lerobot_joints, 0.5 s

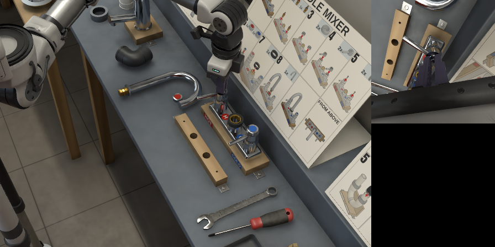R joints -41 102 87 105 77 91 -13, 714 -105 127, -1 1 -100, 78 63 0, 8. Torso joints 607. Base. Camera 214 -896 1108, 29 57 -77, 90 -45 0
{"j1.pos": -40.6, "j2.pos": 101.8, "j3.pos": 86.9, "j4.pos": 104.7, "j5.pos": 77.3, "j6.pos": 90.9, "j7.pos": -13.4, "grip.pos": 7, "t1.pos": 607.3, "forward.pos": 0.0, "left.pos": 0.0, "turn_left.pos": 0.0}

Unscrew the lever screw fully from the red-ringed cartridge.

{"j1.pos": -40.7, "j2.pos": 106.9, "j3.pos": 90.6, "j4.pos": 104.8, "j5.pos": 73.6, "j6.pos": 85.5, "j7.pos": -81.5, "grip.pos": 0, "t1.pos": 606.9, "forward.pos": 0.1, "left.pos": 0.0, "turn_left.pos": 0.0}
